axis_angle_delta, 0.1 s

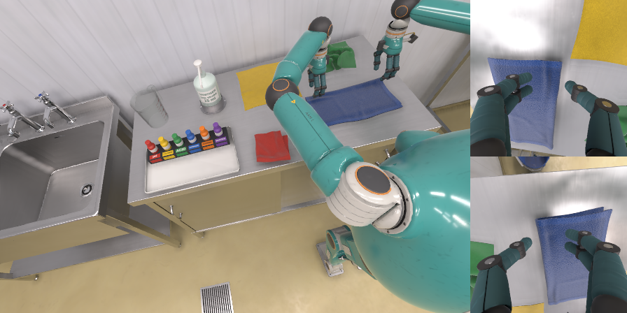R 545 -158 968, -10 0 -99, -99 4 10, 52, tips 0 -35 145, 12 34 146, -12 34 147. L 547 109 969, -11 0 -99, 99 -3 -11, 52, tips 0 35 146, 12 -34 146, -12 -34 147. Base. Camera -108 434 1665, 53 6 -85, -18 -97 -18

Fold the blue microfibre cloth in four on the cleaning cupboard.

right position: -0.8 0.3 0.8; rotation: 0.01 -0.35 -0.94 7.2; gripper: 5.5; thumb: 0.0 -0.1 0.0; index: 0.0 0.2 0.0; middle: 0.0 0.2 0.0
left position: 0.2 -0.4 0.9; rotation: -0.11 -0.15 -0.98 6.9; gripper: 5.5; thumb: 0.0 0.2 0.0; index: 0.0 -0.2 0.0; middle: 0.0 -0.2 0.0
base: 0.0 0.0 0.0
